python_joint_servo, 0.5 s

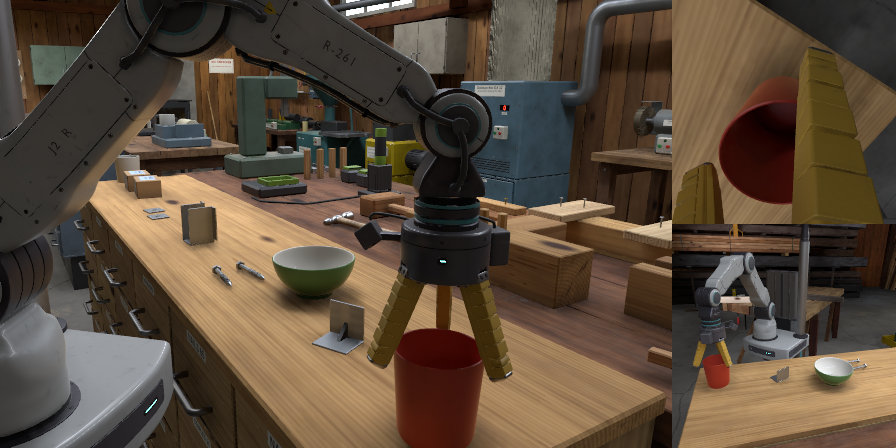R joints -13 36 85 59 13, 519 110 88, 0 0 -100, 0 -100 0, 101. Torso joints 494. Camera 541 -433 366, -23 94 -24, 97 24 0
arm.servo_j([-0.233, 0.628, 1.476, 1.037, 0.233])
arm.gripper.move(0.101)
torso.move(0.494)

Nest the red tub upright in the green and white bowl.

arm.servo_j([-0.233, 0.642, 1.493, 1.006, 0.233])
arm.gripper.move(0.083)
